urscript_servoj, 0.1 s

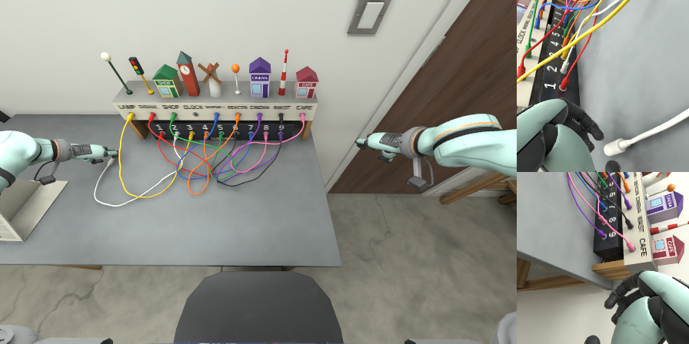R joints 68 101 -66 131 70 -45 26, 479 -314 128, 31 -30 -90, 69 72 0, 23, tips 13 15 90, 13 64 91, 5 37 62. L joints 30 74 -20 65 132 -64 -81, 545 534 16, 38 18 -91, -43 90 0, 17, tips 14 -18 90, 14 -58 92, 5 -37 62. Torso joints 196. Base. Head 0 46. Camera 167 1 503, 55 0 -83, 0 -100 0
servoj([1.1788, 1.7593, -1.1597, 2.2833, 1.2149, -0.7892, 0.4529]) # right
rq_move(183) # right
set_thumb([0.013, 0.015, 0.090]) # right
set_index([0.013, 0.064, 0.091]) # right
set_middle([0.005, 0.037, 0.062]) # right
servoj([0.5164, 1.2902, -0.3557, 1.1327, 2.3006, -1.1108, -1.4059]) # left
rq_move(201) # left
set_thumb([0.014, -0.018, 0.090]) # left
set_index([0.014, -0.058, 0.092]) # left
set_middle([0.005, -0.037, 0.062]) # left
set_torso([0.196])
set_base([0.000, 0.000, 0.0000])
set_head([0.0025, 0.7976])

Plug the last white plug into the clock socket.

set_middle([0.005, 0.037, 0.061]) # right
servoj([0.5146, 1.2659, -0.3515, 1.1122, 2.2959, -1.1129, -1.4418]) # left
rq_move(219) # left
set_thumb([0.014, -0.022, 0.090]) # left
set_index([0.015, -0.053, 0.092]) # left
set_base([0.000, 0.000, 0.0002])
set_head([0.0055, 0.7964])
